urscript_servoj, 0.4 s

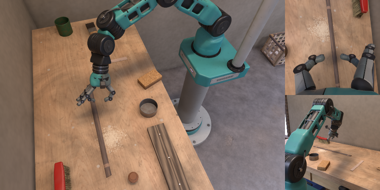R joints -10 47 73 -29 34 32, 646 241 124, 26 46 -85, 96 -6 27, 34, tips 0 -25 108, 19 81 113, 0 24 109, -19 81 113. Camera 621 724 811, -17 -55 -82, -95 31 0
servoj([-0.1740, 0.8269, 1.2705, -0.5123, 0.6002, 0.5579])
rq_move(173)
set_thumb([0.000, -0.025, 0.108])
set_index([0.019, 0.081, 0.113])
set_middle([0.000, 0.024, 0.109])
set_ring([-0.019, 0.081, 0.113])

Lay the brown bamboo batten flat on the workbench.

servoj([-0.1692, 1.0677, 0.9402, -0.6569, 0.7527, 0.7000])
set_index([0.019, 0.084, 0.110])
set_ring([-0.019, 0.084, 0.110])
